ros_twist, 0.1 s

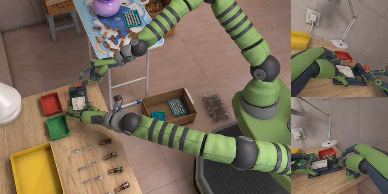R 761 -429 17, 54 44 -72, 77 -60 21, 0, tips 24 83 134, 23 96 144, 5 30 67. L 816 -356 19, 3 -79 -61, -99 4 -11, 60, tips 22 -28 147, 23 -102 144, 6 -104 144. Camera 900 289 1042, -26 -49 -83, -92 39 6

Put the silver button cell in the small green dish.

right_twist: {linear: {x: -0.010, y: -0.020, z: 0.009}, angular: {x: -0.60, y: 0.23, z: -0.08}}
right_gripper: {position: 0.000}
right_thumb: {thumb_x: 0.000, thumb_y: 0.000, thumb_z: 0.000}
right_index: {index_x: 0.000, index_y: 0.000, index_z: 0.000}
right_middle: {middle_x: 0.000, middle_y: 0.000, middle_z: 0.000}
left_twist: {linear: {x: 0.000, y: 0.000, z: 0.000}, angular: {x: 0.00, y: 0.00, z: 0.00}}
left_gripper: {position: 0.046}
left_thumb: {thumb_x: 0.000, thumb_y: 0.000, thumb_z: 0.000}
left_index: {index_x: 0.000, index_y: 0.000, index_z: 0.000}
left_middle: {middle_x: 0.000, middle_y: 0.000, middle_z: 0.000}
